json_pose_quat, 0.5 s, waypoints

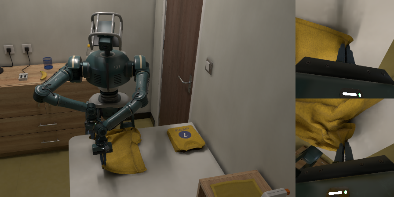R 322 -102 858, 2 0 -100, 96 -28 2, 5. L 565 -25 851, 22 5 -97, 16 -99 -1, 3. Base. Camera 1882 73 2077, -85 9 -51, 9 100 3
{"right": {"position": [0.322, -0.102, 0.858], "rotation": [0.008, 0.800, 0.600, 0.007], "gripper": 0.005}, "left": {"position": [0.565, -0.025, 0.851], "rotation": [0.015, -0.990, -0.080, -0.115], "gripper": 0.003}, "base": [0.000, 0.000, 0.000]}

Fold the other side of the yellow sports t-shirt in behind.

{"right": {"position": [0.314, -0.103, 0.944], "rotation": [0.028, 0.794, 0.607, 0.025], "gripper": 0.007}, "left": {"position": [0.563, -0.017, 0.917], "rotation": [0.016, -0.987, -0.092, -0.133], "gripper": 0.000}}
